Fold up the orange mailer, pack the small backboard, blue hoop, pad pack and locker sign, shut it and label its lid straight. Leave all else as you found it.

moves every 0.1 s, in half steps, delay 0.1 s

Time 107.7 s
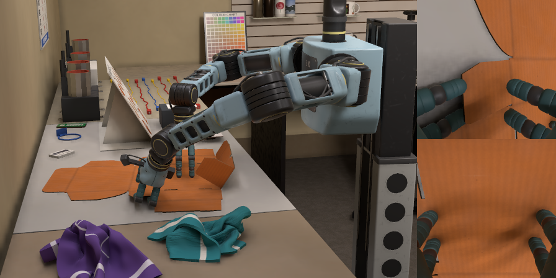C515 R480640690499600500504500400109t518438630i519563630m481560631r481435630e515575758 L453639634463577551505446584037t519527611i519474611m481473611r481527611e528563564

L490500507503460497500e489480517
Rr500506502 L487498504506464489500i500500501e492498511
Ri500495501 L489498503508470480500e497514503
Rt500505501r500506501 L490496501511482472500i500499501e497528500
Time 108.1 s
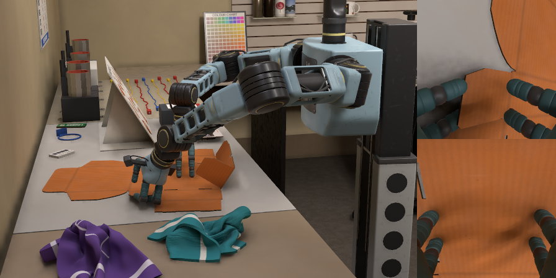C515 R480640690499600500504500400106t518439631i519561631m481561631r481438631e515576758 L451639634454578542482445581036t519527611i519474611m481473611r481527611e526559566

L494494503516494467500
L497492508514510469500m500501499
Rt500505502m500499500r500505501 L500490511513520473500
L500490511510520482500
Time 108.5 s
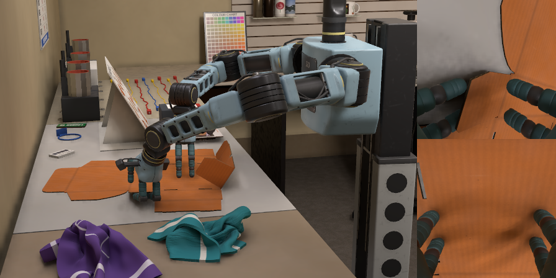C515 R480640691499600500504500400105t518439631i519561631m481561631r481439631e515575758 L451638635468582547470444577037t519527611i519473611m481473611r481527611e526564567

hold
Ri500495502
Rr500504502
Rt501506502m500499501
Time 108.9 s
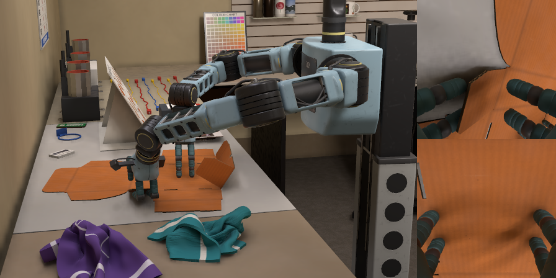C515 R480640690500600500504500400105t518439631i519560631m481561631r481440631e515575757 L451637636476582552472443577037t519527611i519473611m481474611r481527611e525567568

hold
hold
Rm500498501
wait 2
L499494513501510496500
L497486523501520493500
L499472533501528493500
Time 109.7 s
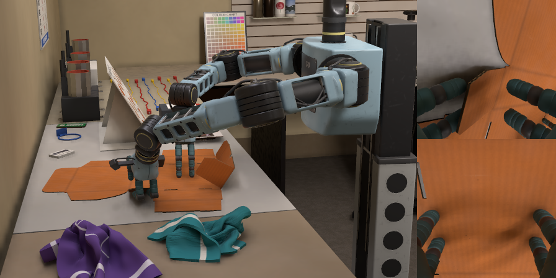C515 R480640690499600500504500400105t519439631i519560631m481561631r481440631e515575758 L451637637479582553474443578037t519527611i519473611m481474611r481527611e524568568

Rt500506501 L501460538501530496500
Rm500498500 L504456544497528497500
Rt500507501 L504458552493528499500
Ri500495502r500504501 L504468558483528497500
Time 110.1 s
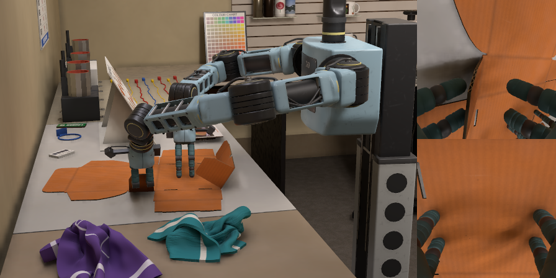C515 R480640690499600500504500400104t519440631i519560631m481561631r481440631e515575758 L452630643490583555486444581037t519527611i519473611m481474611r481527611e521568574

L503478565477528497500
Rt500505502 L501490569473520499500
Rm500498501 L500500571472510500500
L500514568475502500500
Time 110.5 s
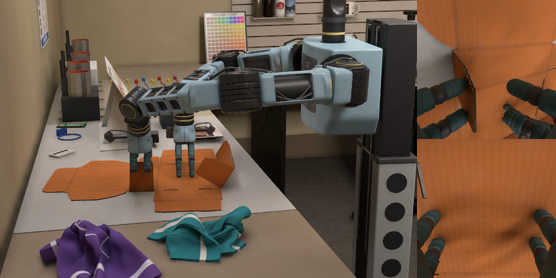C515 R480640690500600500504500400104t519441631i519561631m481560631r481440631e515575757 L452627654499589545498455589037t519527611i519473611m481474611r481527611e515564585

L499524566477500500500i500501499
L499534561483498500500
Rt500504501 L499542555486498500500m500500501
L499548544490500501500
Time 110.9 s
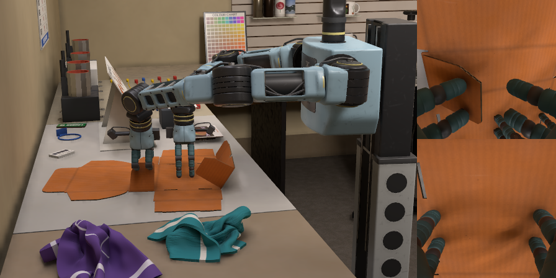C515 R480640690500600500504500400104t519441631i519560631m481560631r481440631e515575757 L452630664500594534498466594037t519527611i519473611m481474610r481527611e512564600

L499548535493500501500
L499544524496500501500
L500532514
Rr500503501 L500496497501500501500
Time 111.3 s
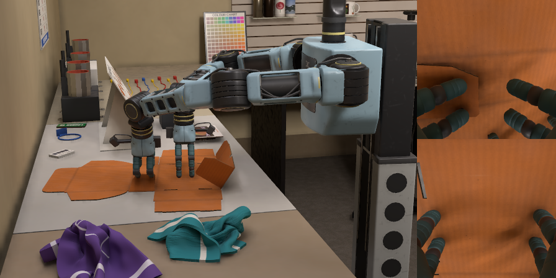C515 R480640690500600500504500400104t519441631i519561631m481561631r481440631e515575757 L452639671500596529498471596037t519527611i519474611m481474611r481527611e511568609

L500458480504500501500m500499500
Rt500503501m500497501e501508499 L500436460508500500500e501458445
L501434445511500500500
L501440431514500500500
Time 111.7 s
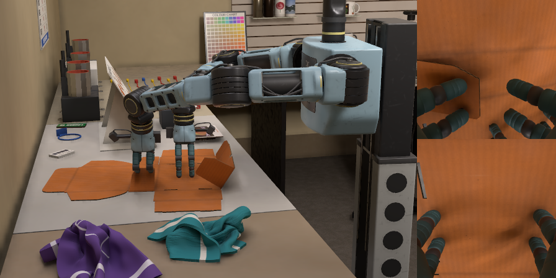C515 R480640690500600500504500400104t519441631i519560631m481560631r481440631e515575757 L452632667499595532498468595037t519527611i519474611m481473611r481527611e511565605

L501442422518500499500t500505505i500494506m500494505r500506505
Rt500502501 L501436419521500499500t500515516i500482520m500482519r500518519
L501426422523502500500t500529519i500472519m500472519r500528519
L500428432521512504500t500528514i500471514m500472514r500528514
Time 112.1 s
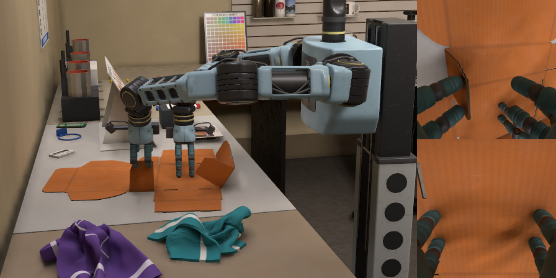C515 R480640690500600500504500400104t519440631i519560631m481560631r481440631e515575757 L452623656498591540498460591048t519532617i519468617m481468617r481532617e514560590

Ri500495501 L500436446520526511500r500519505
L499458467520540523500
L499478487523550531500
L499494501525554537500
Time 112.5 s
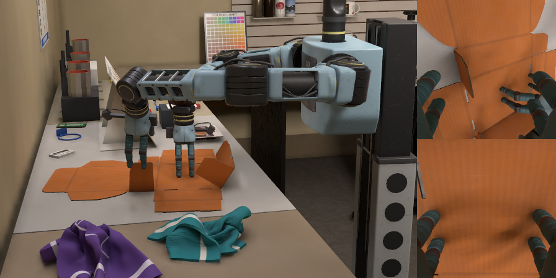C515 R480640690500600500504500400104t519440631i519560631m481560631r481439631e515575757 L452611646498585553517448584104t519560631i519440631m481440631r481559631e518559579

L497502508525554540500
L496506513525552542500
Rm500499500 L496506516525550545500
Ri500496501 L496508518527548547500
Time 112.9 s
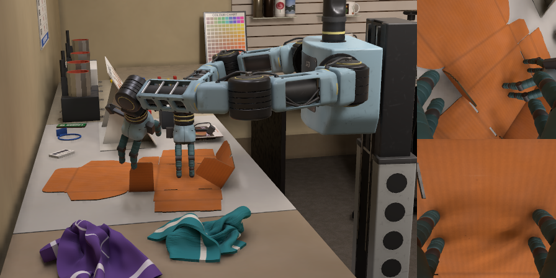C515 R480640690500600500504500400104t519440631i519560631m481560631r481439631e515575757 L452611647498576564550445567105t519560631i519439631m481440631r481560631e520565575

L497508520525546548500
L497510520525544551500
Rm500499501r500504501 L496510518527544552500
L496512518527540555500
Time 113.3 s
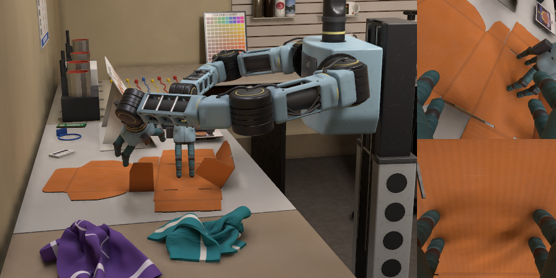C515 R480640690500600500504500400104t519440631i519560631m481560631r481439631e515575757 L452612651498565576580456540105t519560631i519439631m481440631r481560631e521573575

L496514518525538557500
L497514517524532552500
Ri500497502 L499516516521528547500
L499520513517520537500
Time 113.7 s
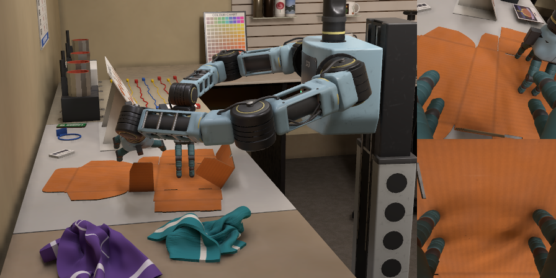C515 R480640690500600500504500400104t519440631i519560631m481560631r481440631e515575757 L451614654498552586597482514105t519560631i519439631m481440631r481560631e522581576

L499524510511514528500
Rt499502501 L500520506
hold
hold
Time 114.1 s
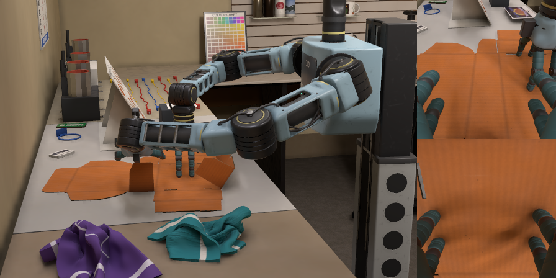C515 R480640690500600500504500400104t519440631i519560632m481560631r481440631e515575757 L451617656498544590600500503105t519560631i519439631m481440631r481560631e522586578

Ri500497501m500499500
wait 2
L501548501e503530514
Rt500502500i500497500 L507590504500502500500e517578537
L520594503503500500500e528590528
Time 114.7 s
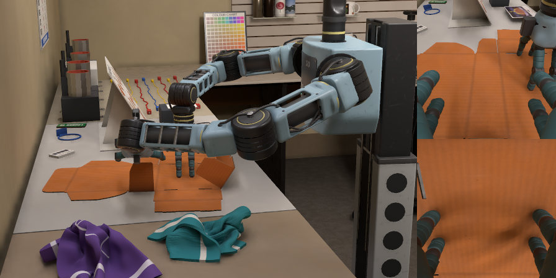C515 R480640690500600500503500400104t518440631i519560631m481560631r481440631e515575757 L451619655498544590600500503105t519560631i519439631m481440631r481560631e523587578

L531560500506500500500e535568504
L535512499516498499500e535542484
Ri500497501 L535476499525498494500e533532482
L533454499534498489500e531528483
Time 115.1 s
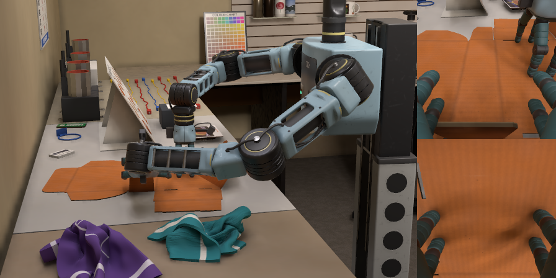C515 R480640690499600500504500400104t518440631i519560631m481560631r481440631e515575757 L455630656498541591600500502105t519560631i519439631m481440631r481560631e528600580

L537446497537498483500
Ri500497502r500504502 L541446499535498479500
Rt500502502 L547450499531498477500m500504501
Rm500499501 L549458499527498479500m500505502
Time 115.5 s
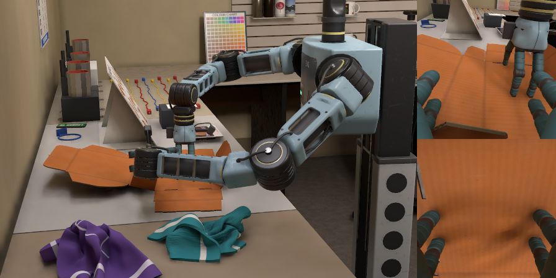C515 R480640690500600500504500400104t518440631i519560631m481560631r481440631e515575758 L460623655499524597600493503105t519560631i519439631m481436630r481560631e534604577

L552468499524498482500m500507503
Ri500498501 L554478500521496484500
Rm500500501r500504501 L555486501520496489500m500508503
Rt500502500 L555496501514498492500m500508503
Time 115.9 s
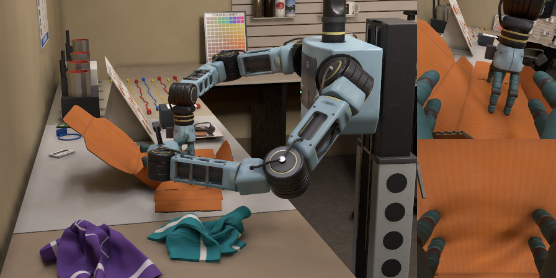C515 R480640690500600500504500400104t518440632i519560631m481560631r481440632e515575757 L470615655499508600598480503105t519560631i519439631m481437630r481560631e541607572

L555506504
L552514504503500500500m500506502
L548520503501500504500t500499500i500501500m500503500r500499500
Rt501501500m500499500 L534522503501502510500t500492502i500512503m500510502r500488503
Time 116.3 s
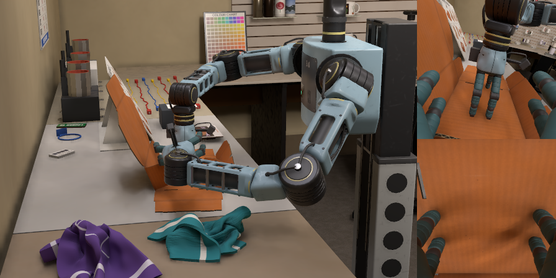C515 R480640690500600500504500400104t518440631i519560631m481560632r481440631e515575757 L478614655498502600598478503105t519560631i519439631m481441632r481560631e549610567

L517522503500502514500t500483502i500526503m500523502r500474503
L504520504500500514500t500471501i500543499m500540499r500457499e510520513
Rr500504501 L501518504500500511500t500470498i500545494m500544494r500455493e510522518
L501518504501500510500t500478496i500533491m500534491r500468491e513528524
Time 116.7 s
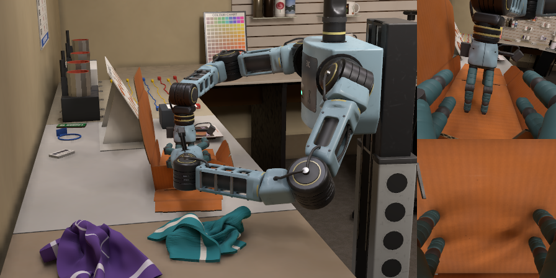C515 R480640690499600500504500400104t519440631i519560631m481560631r481440631e515575758 L483617655498502600599486502067t519544633i519460634m481459634r481539634e552612567

Rt500501501 L501516504501500510500t500516499i500475499m500474497r500530498e513528527
Rm500499500r500504501 L500514503500500508500m500457498r500547499e514532531
L501516504500500508500t500520500i500467502m500453498r500551498e516532535
L500522503500500508500t500506499m500467494r500537493e516536541
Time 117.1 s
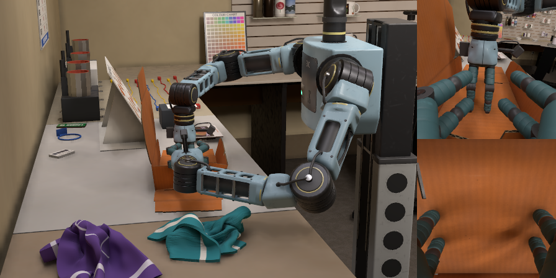C515 R480640690499600500504500400104t519440631i519560631m481560631r481440631e515575757 L483618655498502600600492502042t519534632i519477631m481476631r481522631e554616571

L497522503501500507500t500501500i500497499m500491498r500510498e516534544
L497522503501500507500t500492501i500514500m500520502r500478503e516534547
L499524504501500504500t500479499i500534495m500545499r500453500e514530545
Lt500466493i500550484m500559487r500439488e510522535
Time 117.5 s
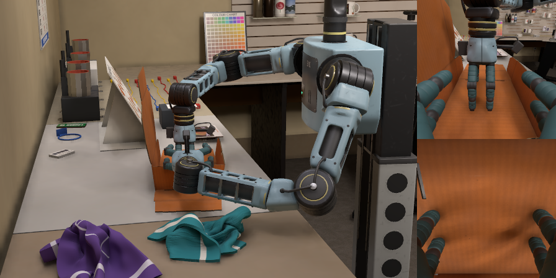C515 R480640690500600500504500400104t519440631i519560631m481560631r481440631e515575757 L483620655498503600600499502075t519546631i519456631m481445629r481557629e557621577

Ri500498500 L499516504503500500500t500505499i500491499m500497500r500502500
Lm500477502r500522502
Rt500501500 Li500466506m500461504r500538504
Rr500503501 Lm500469499r500531499
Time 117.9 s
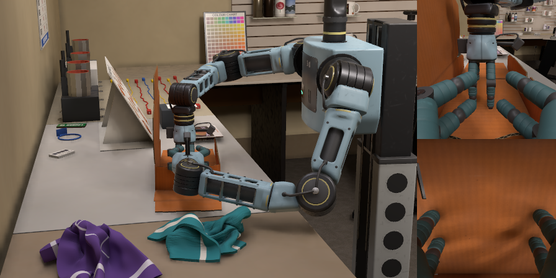C515 R480640690500600500504500400104t519440631i519560631m481560631r481440631e515575757 L483621656497503600600500502046t519536631i519473630m481473630r481527630e558623581

Lm500478497r500523497
Ri500498501m500499500 Lm500485497
Lm500492498
Lm500497499r500506498
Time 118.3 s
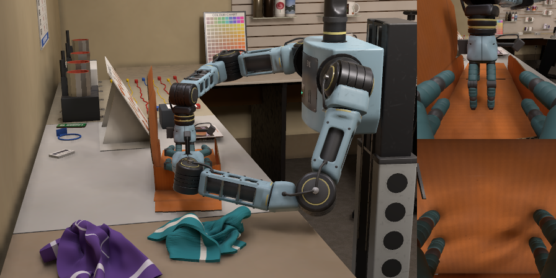C515 R480640690499600500504500400104t519440631i519560631m481560631r481440631e515575757 L483620656497503600600501503072t519544631i519456631m481445630r481553631e558623581

Lm500501500r500502499
Rm500499501 Lm500504500r500500499
R501518501t500498501i500501502m500502501r500500501 Lm500505501r500498500
R501500501 Lm500506501r500497500
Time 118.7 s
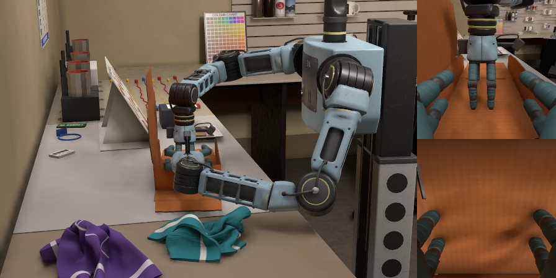C515 R480640690499600500504500400104t519440631i519560631m481560631r481440631e515575757 L483620656497504600600501503072t519544631i519456631m481445630r481554630e558623581

R501476501t500504500i500494501m500495500r500506500 Lm500506501r500497500
R501440501t500510500i500490500m500489500r500511500 Lm500505500r500497500
R500404503499498501500t500510499i500491499e500454511 Lm500504500r500497500
R496392516500484506500t500510500i500492499m500489500r500510500 Lr500496500
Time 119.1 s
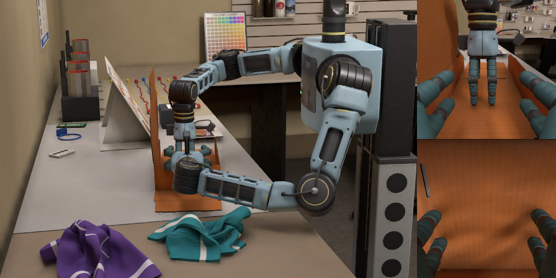C515 R480636690500600500504500400097t518443632i519556632m481557632r481445632e515574758 L483621656497504600600501503072t519544631i519456631m481454631r481549630e558623580

R492398531501468513500t500510496i500491498m500489496r500510495 Lm500501500r500496501
R487424550504450518500t500511491i500490494m500489492r500510491
R484452561506440523500t500514485i500489488m500487486r500513485
R482480569508434525500t500515484i500483483m500485484r500515484 Lr500498501
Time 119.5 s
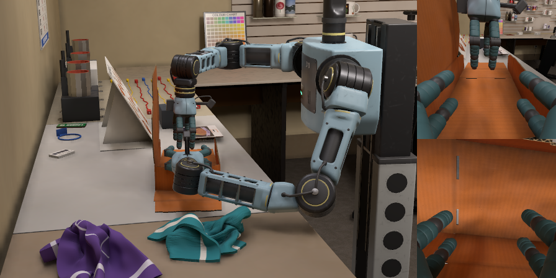C515 R479619695493600500520501402072t518457628i519545630m481543629r481457628e517566763 L483621656497504600600500503072t519544631i519456631m481457631r481546631e558624580

R482496572510432527500t500512488i500485485m500487486r500513487 Lm500499500r500497501
R482506572513432527500t500506495i500489489m500495494r500506494
R483510571518432527500t500503497i500496495m500496496r500504496
R482512569521432527500t500502499i500498499m500496499r500503499 Lm500498500
